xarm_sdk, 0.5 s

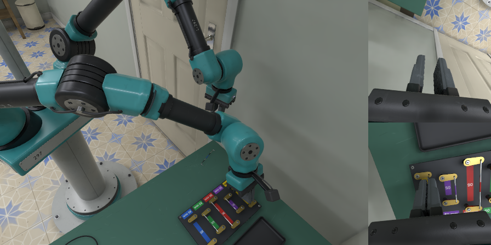R 847 32 50, 31 -13 -94, -39 -92 0, 1. L 646 273 105, -1 0 -100, -99 16 1, 19. Camera 827 -322 657, -33 62 -71, 87 49 1
right.set_servo_cartesian([846.7, 31.7, 50.2, -180.0, -19.7, -22.8])
right.set_gripper_position(6)
left.set_servo_cartesian([645.9, 273.3, 104.8, 179.6, 0.0, -99.1])
left.set_gripper_position(169)

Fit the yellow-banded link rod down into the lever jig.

right.set_servo_cartesian([847.7, 30.2, 44.3, -179.9, -19.7, -22.8])
right.set_gripper_position(3)
left.set_servo_cartesian([645.9, 273.4, 104.7, 179.6, 0.0, -99.1])
